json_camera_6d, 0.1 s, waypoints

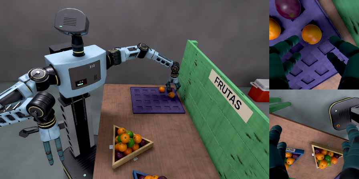R -323 230 674, -8 81 58, -44 -55 71, 112, tips 19 -66 131, 19 66 131, -19 66 131, -19 -66 131. L 338 -4 1473, 4 81 58, 82 31 -48, 53, tips 19 35 131, 19 -34 131, -19 -34 131, -19 34 131. Base. Camera 928, 8 -81 -58
{"right": {"position": [-0.323, 0.230, 0.674], "rotation": [-0.894, 0.200, -0.400, -0.441, -0.550, 0.710], "gripper": 0.112, "thumb": [0.019, -0.066, 0.131], "index": [0.019, 0.066, 0.131], "middle": [-0.019, 0.066, 0.131], "ring": [-0.019, -0.066, 0.131]}, "left": {"position": [0.338, -0.004, 1.473], "rotation": [0.571, -0.497, 0.653, 0.820, 0.305, -0.484], "gripper": 0.053, "thumb": [0.019, 0.035, 0.131], "index": [0.019, -0.034, 0.131], "middle": [-0.019, -0.034, 0.131], "ring": [-0.019, 0.034, 0.131]}, "base": [0.000, 0.000, 0.000]}

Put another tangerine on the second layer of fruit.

{"right": {"position": [-0.323, 0.230, 0.674], "rotation": [-0.896, 0.194, -0.399, -0.436, -0.557, 0.708], "gripper": 0.112, "thumb": [0.019, -0.066, 0.131], "index": [0.019, 0.066, 0.131], "middle": [-0.019, 0.066, 0.131], "ring": [-0.019, -0.066, 0.131]}, "left": {"position": [0.342, 0.007, 1.489], "rotation": [0.567, -0.510, 0.648, 0.822, 0.298, -0.485], "gripper": 0.053, "thumb": [0.019, 0.035, 0.131], "index": [0.019, -0.035, 0.131], "middle": [-0.019, -0.035, 0.131], "ring": [-0.019, 0.035, 0.131]}, "base": [0.001, 0.000, 0.000]}
